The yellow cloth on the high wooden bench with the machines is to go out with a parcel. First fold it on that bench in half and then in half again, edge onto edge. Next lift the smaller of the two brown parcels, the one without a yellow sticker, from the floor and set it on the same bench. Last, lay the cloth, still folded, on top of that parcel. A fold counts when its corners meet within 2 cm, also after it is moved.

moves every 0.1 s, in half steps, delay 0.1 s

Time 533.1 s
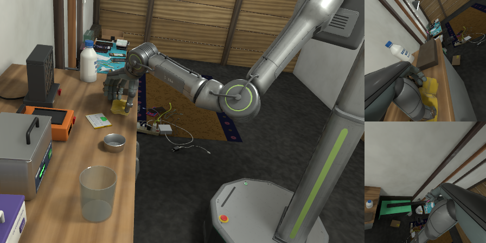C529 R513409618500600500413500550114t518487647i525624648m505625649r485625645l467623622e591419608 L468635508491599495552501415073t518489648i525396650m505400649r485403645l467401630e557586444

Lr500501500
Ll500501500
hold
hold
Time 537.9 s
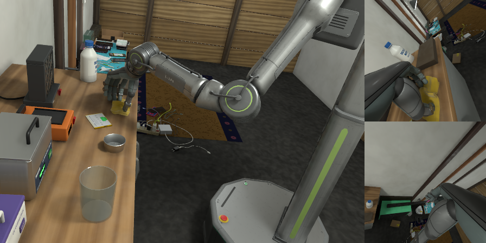C529 R513408618500600500413500550114t518487647i525624648m505625649r485625645l467623622e591419608 L468635507488599493551500414055t518481648i525408649m505407649r485407645l468405630e557587444

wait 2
Lt500502500i500497500m500499500r500498500l500498500
Lt500506500i500493500m500495500r500494500l500495500
L502502500t500509500i500488500m500492500r500491500l500491500
Lt500511500i500484500m500490500r500489500
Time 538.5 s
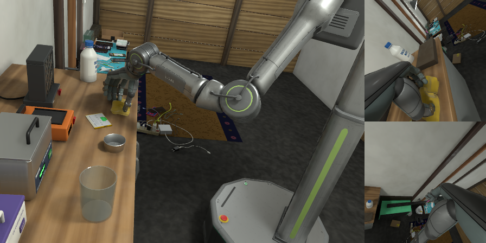C529 R513408618500600500413500550114t518487647i525624648m505625649r485625645l467623622e591419608 L468635507488599493551500414059t517483648i525406649m505405649r485405645l468403630e557587444

L502502500i500485500m500492500
Li500489500
hold
L502502500i500498500
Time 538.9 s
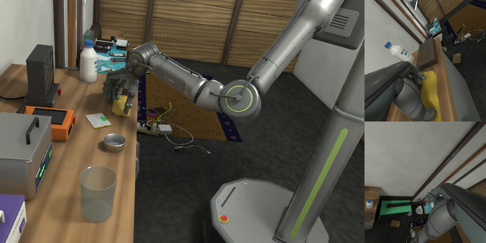C529 R513408618500600500413500550114t518487647i525624648m505625649r485625645l467623622e591419608 L468635507487599493551500414083t517493648i525389649m505395649r485394645l468395630e557587444

Lt501501500i501501500
Li501502500
Li501503500
Lt500502501i500504500
Li500504500
L504504498i500505500
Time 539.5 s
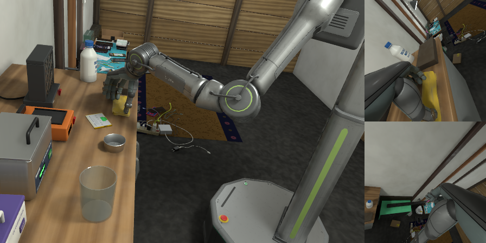C529 R513408618500600500413500550114t518487647i525624648m505625649r485625645l467623622e591419608 L467635507487599493551501414083t518494648i525391649m505395649r485394645l468395630e557587444

Lt501499500i500503501r500501500l500498500
Lt501492500i500505501m500502500r500504500l500501500
L504504498t501484500i500509501m500504500
Lt501481499i500511501m500505500
Lt501486499i500509500m500505500r500504500l499502500
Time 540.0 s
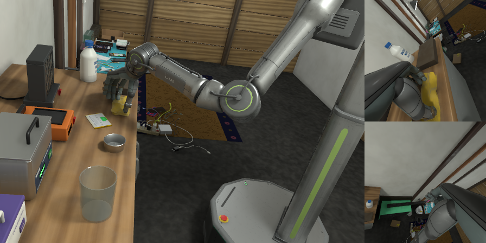C529 R513408618500600500413500550114t518487647i525624648m505625649r485625645l467623622e591419608 L467635507487599493551501414071t518486649i525396650m505397649r485398645l468397630e557587444

Lt501494499i500508500m500506500r500507500l499505500
Li500508499m500507499r500509500l500508500
L504504496t500502500m500506500r500508500l500508500
Lm500504500r500506500l500506500
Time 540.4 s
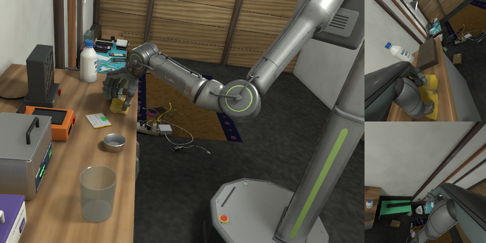C529 R513409618500600500413500550114t518487647i525624648m505625649r485625645l467623622e591419608 L467635508487599494551501414054t518476648i524403649m505405649r485406645l467404630e557587444

Li501504500m500503500r500505500l500505500
Lt500501500
L502498500500500500500m500502500r500503499l500503500
Li500503500
Lt500499500i500503500
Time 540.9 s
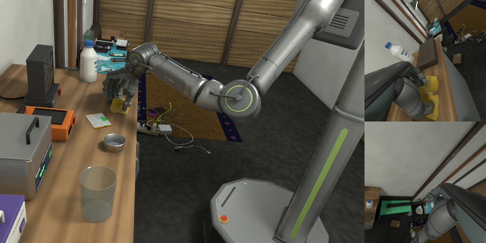C529 R513408618500600500413500550114t518487647i525624648m505625649r485625645l467623622e591419608 L467635507487599494551501414051t518477648i525407649m505409649r485413645l468410630e557587444

Lm500501500r500501500l500501500
L502496500500500500500i500502500m500502500l500501500
Lt500499500i500502500r500501500
Lt500499500i500502500r500501500l500501500
Lt500498500i500502500m500501500r500502500l500502500
Lm500501500
Lt500501500i500499500m500499500r500499501l500499500
Lt499511501i500490501m500489501r500487501l500492501
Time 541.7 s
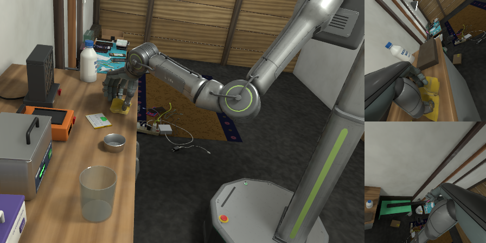C529 R513408618500600500413500550114t518487647i525624648m505625649r485625645l467623622e591419608 L467635507487599494551501414045t518475648i525411649m505412649r485416644l468413630e557587444

Lt499522501i500481501m500479501r500481502l499477499
Lt500523500i500480500m500479500r500477500l500476497
Li500484499r500483499l500485496
Li500494499
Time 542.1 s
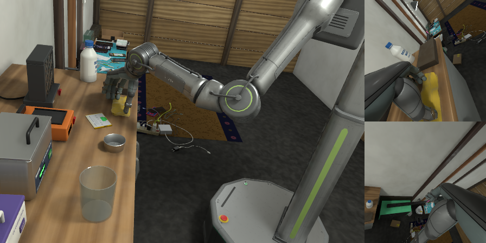C529 R513408618500600500413500550114t518487647i525624648m505625649r485625645l467623622e591419608 L467635507487599494551501414088t518497648i525390650m505391649r485393646l467389628e557587444

L504498502i500499500
Ll500499500
Li500501500
hold
hold
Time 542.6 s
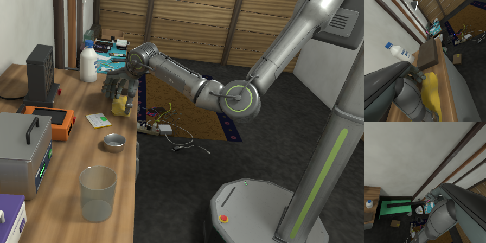C529 R513408618500600500413500550114t518487647i525624648m505625649r485625645l467623622e591419608 L467635508487599494551501414095t518501648i525387649m505388649r485387645l467386627e557587444

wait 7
L502496498
L504492498498500500500
L504480496
L504468498
L498452498498504498500
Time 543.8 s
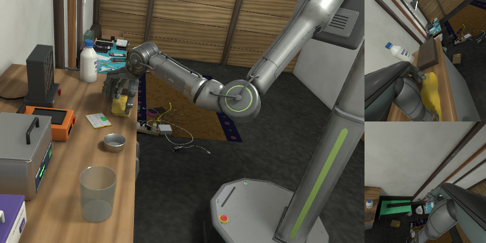C529 R513408618500600500413500550114t518487647i525624648m505625649r485625645l467623622e591419608 L468634507488599493551500414095t518501648i525388649m505388649r485387645l467387628e557586444

L490442498500510496500
L480440495502520492500
L470448493502530488500
L464460489504536486500
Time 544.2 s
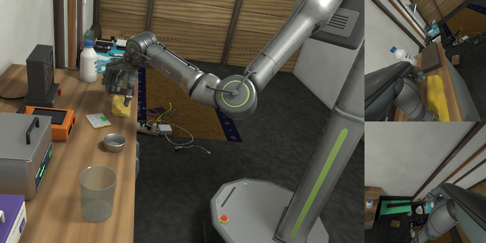C529 R513408618500600500413500550114t518487647i525624648m505625649r485625645l467623622e591419608 L466626507489599494546499411095t518501648i525388649m505388649r485387645l467387628e552582441

L460466489504538484500
L464472489504534486500
L470474493504528488500
L482482495502520492500
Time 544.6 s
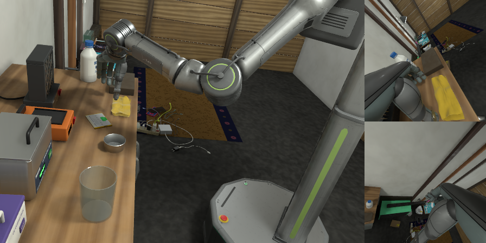C529 R513408618500600500413500550114t518487647i525624648m505625649r485625645l467623622e591419608 L460620505497600497526498404095t518501648i525388649m505388649r485387645l467387628e539573443

L492488498
hold
L502496500
hold
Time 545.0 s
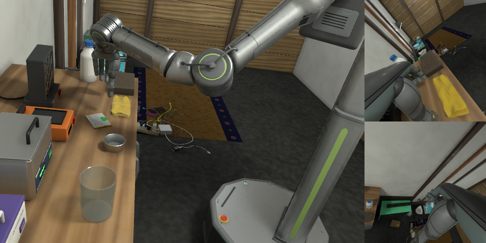C529 R513408618500600500413500550114t518487647i525624648m505625649r485625645l467623622e591419608 L457618504500600499518499402095t518501648i525388649m505388649r485387645l467387628e534570445

hold
L506500502500496502500t500496500i500504500m500504500r500503500l500504501
L510502506500490502500t500492500i500507500m500507500r500506500l500507502
L514506508500486504500t500489500i500510500m500510500r500509500l500509502
L516506508500486504500t500489500i500510500m500510500r500510500l499507500
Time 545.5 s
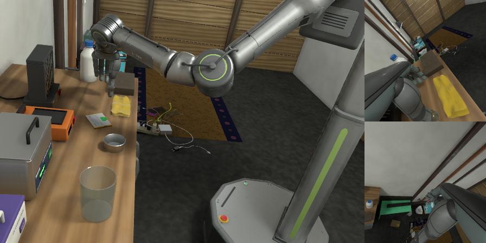C529 R513408618500600500413500550114t518487647i525624648m505625649r485625645l467623622e591419608 L457619505500600499520499402087t518497648i525392649m505392649r485390645l468394630e535570445

L516508510500484504500t500489500i500510500m500511500r500511500l499505499
L518510511498482506500t500497500i500502500m500501500l499501498
L518512513498478506500t500484499i500508500m500504500r500506500l499501499
L520512515498478506500t500499500i500502500r500501500l500499500
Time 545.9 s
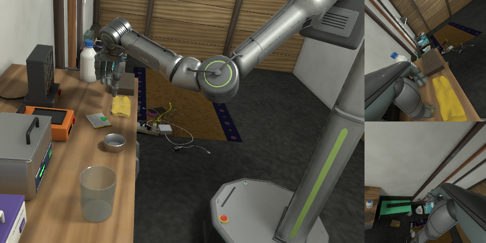C529 R513408618500600500413500550114t518487647i525624648m505625649r485625645l467623622e591419608 L460621506498600498529499404064t518485648i525403649m505403649r485403645l468403630e539574444

L520514515500478506500i500501500m500501500r500502500l500501500
L520514513500478506500t500504500i500501500m500502500l500501500
L520518513500478506500i500501500
L518522513500480506500
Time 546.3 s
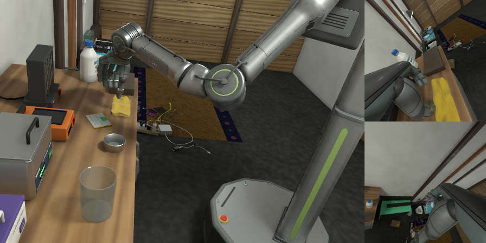C529 R513408618500600500413500550114t518487647i525624648m505625649r485625645l467623622e591419608 L462623508495600497542499409060t518483648i525405649m505404649r485405645l468403630e545578443

L518528513500482506500
L516532510498484506500
L512532508498488504500
L510530506500490502500
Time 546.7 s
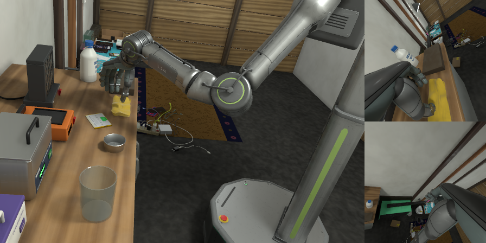C529 R513408618500600500413500550114t518487647i525624648m505625649r485625645l467623622e591419608 L465628510492600496552500414057t518482648i525407649m505406649r485406645l467404630e551583445

L508528504500494502500
L506526502
hold
hold
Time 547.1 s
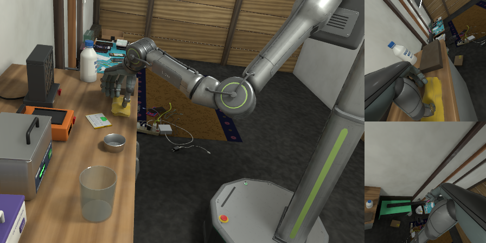C529 R513408618500600500413500550114t518487647i525624648m505625649r485625645l467623622e591419608 L466633511491599495556501417057t518482648i525407649m505406649r485406645l467404630e554586447

L502500500
hold
hold
hold
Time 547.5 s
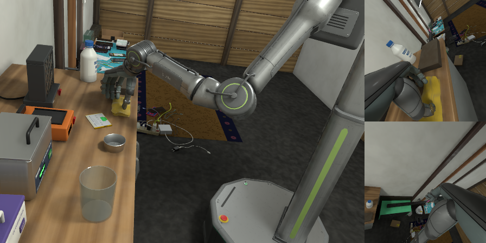C529 R513408618500600500413500550114t518487647i525624648m505625649r485625645l467623622e591419608 L466635511491599495556501417057t518482648i525407649m505406649r485406645l467404630e555587448

L502498500
L502500500
L502504500
L502506500
L502506500
hold
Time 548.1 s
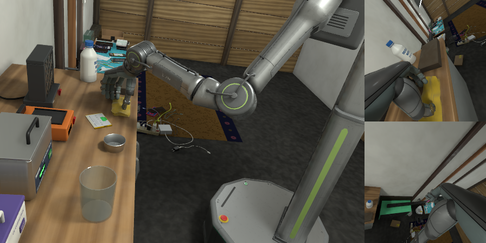C529 R513408618500600500413500550114t518487647i525624648m505625649r485625645l467623622e591419608 L465635511491599495555501417057t518482648i525407649m505406649r485406645l467404630e555587448

hold
hold
L502498500500500500500t499500501
hold
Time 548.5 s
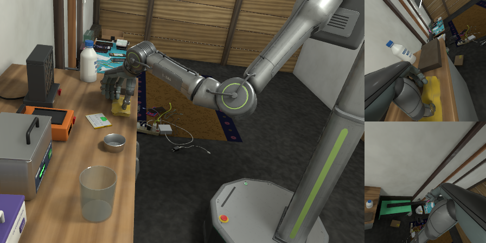C529 R513409618500600500413500550114t518487647i525624648m505625649r485625645l467623622e591419608 L465635511491599495555501417057t518482648i525407649m505406649r485406645l467404630e555587448

hold
Lt499499500
L502498500
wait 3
Lt500502499i500498500m500499500r500499500l500498500
Lt500506499i501494500m500495500r500495500l500495500
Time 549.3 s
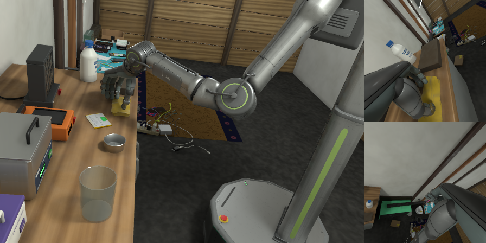C529 R513408618500600500413500550114t518487647i525624648m505625649r485625645l467623622e591419608 L465635511491599495555501417057t518482648i525407649m505406649r485406645l467404630e555587448

Lt500510500i501489500m500492500r500492500l500493500
Lt500511500i500485500m500490500r500490500l501494500
Lt500509500i500486499m500492500r500492500l501496500
Lt501507500
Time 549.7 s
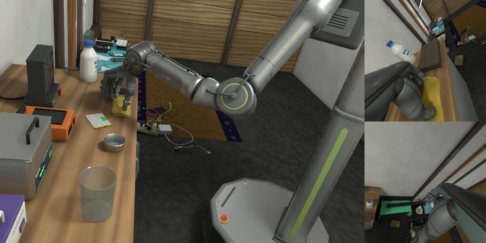C529 R513408618500600500413500550114t518487647i525624648m505625649r485625645l467623622e591419608 L465635511491599495555501417078t517491648i525394649m505397649r485396645l468395630e555587448

Lt501503500i500499500l499497499
Li500504501l499497499
Lt500499500i500505501
hold
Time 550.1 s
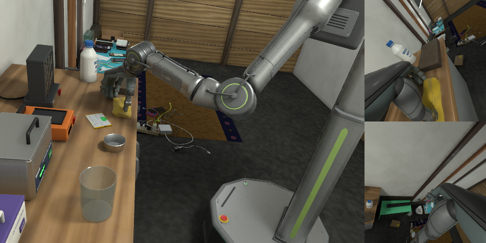C529 R513408618500600500413500550114t518487647i525624648m505625649r485625645l467623622e591419608 L465635511491599495555501417085t518496648i525391649m505394649r485393645l467392629e555587448

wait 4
L504496500
L504492500
L504488498
L502474498498500500500
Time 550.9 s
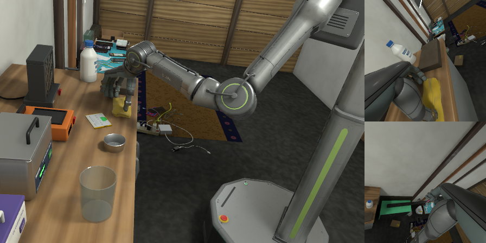C529 R513408618500600500413500550114t518487647i525624648m505625649r485625645l467623622e591419608 L466635511491599495555501417084t518495648i525393649m505394649r485393645l467391629e555587448

L500462498
L496448498500506498500
L490444494500514496500
L482448487502522494500
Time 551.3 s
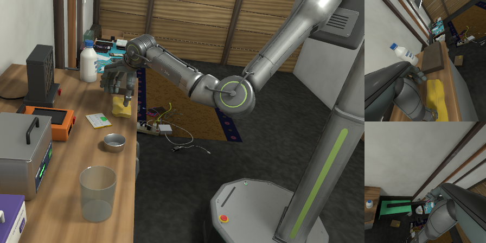C529 R513408618500600500413500550114t518487647i525624648m505625649r485625645l467623622e591419608 L465629510491599495554501416084t518495648i525393649m505394649r485393645l467391629e553585446

L476458483502528492500
L473468479502532490500
L473472481502534490500
L473476479502534492500
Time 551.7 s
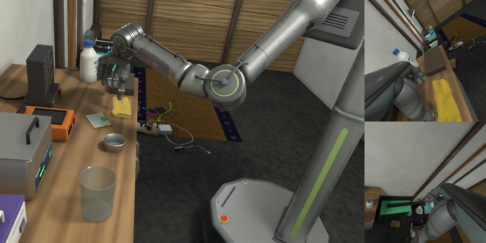C529 R513408618500600500413500550114t518487647i525624648m505625649r485625645l467623622e591419608 L461622508495600497539499408084t518495648i525393649m505394649r485393645l467391629e545578443

L475478481502532492500
L478482485502528494500
L484484490502520494500
L492490494500512498500
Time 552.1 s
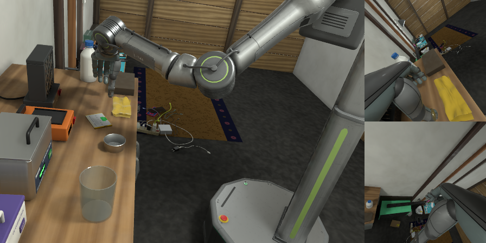C529 R513408618500600500413500550114t518487647i525624648m505625649r485625645l467623622e591419608 L456619505499600499522499402084t518495648i525393649m505394649r485393645l467391629e536571445

L498492496
L502496498500502500500
hold
hold
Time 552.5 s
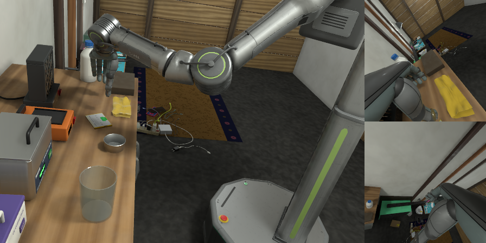C529 R513408618500600500413500550114t518487647i525624648m505625649r485625645l467623622e591419608 L456619504500600499518499402084t518495648i525393649m505394649r485393645l467391629e533569446

L504498502t500499500i500499500l500501501
L512502502t500496500i500503500m500504500r500503500l500507501
L518506505t500492500i500506500m500507500r500507500l500510501
L524510505t500490500i500510500m500510500r500510500l500510500
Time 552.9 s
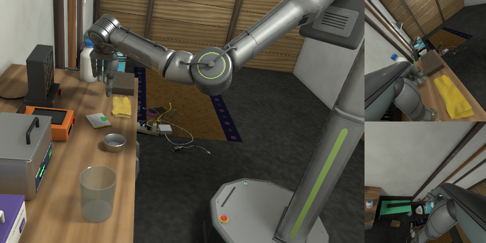C529 R513408618500600500413500550114t518487647i525624648m505625649r485625645l467623622e591419608 L456619504500600500518499402080t518493648i525394649m505396649r485395645l468397631e534569446

L526512503t500489500i500510500m500511500r500511500
L528514503500502500500t500489500i500511500m500511500r500511500l499506499
L526514503i500505500m500505500r500505500l500503500
L526518505t500498500i500505500m500504500r500504500l500503500
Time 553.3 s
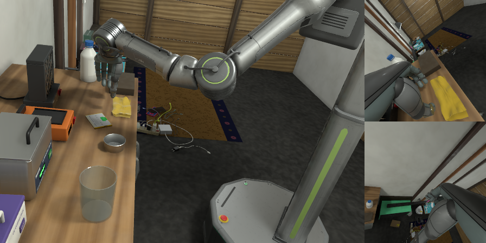C529 R513408618500600500413500550114t518487647i525624648m505625649r485625645l467623622e591419608 L460621505500600500518499402053t518480648i525408650m505410649r485409645l467407630e537572445

L526522505t500502500i500501500m500501500
L526526505t500494499i500505499m500503499
L524526505t500499500i500502500m500501500
L524528503t500498500i500502500m500501500
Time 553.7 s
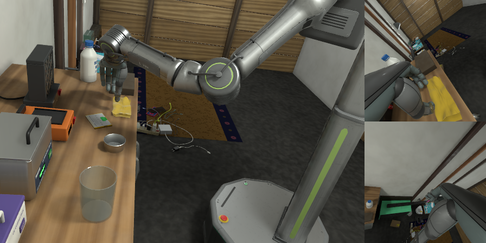C529 R513408618500600500413500550114t518487647i525624648m505625649r485625645l467623622e591419608 L464626505500600500517500401046t518476648i525412649m505412649r485411645l468408630e540574444

L524526503500502502500m500499500
L518524503
L512520502
L508518502
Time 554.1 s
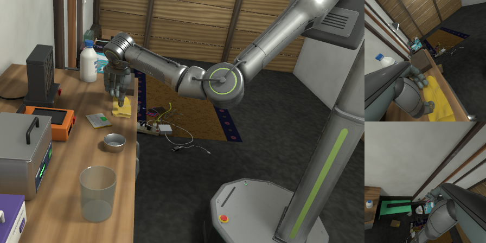C529 R513408618500600500413500550114t518487647i525624648m505625649r485625645l467623622e591419608 L467631506500600500516500401047t518477648i525412649m505412649r485411645l468408630e543577444

L506516500
L506516500
L506514500
L506510500
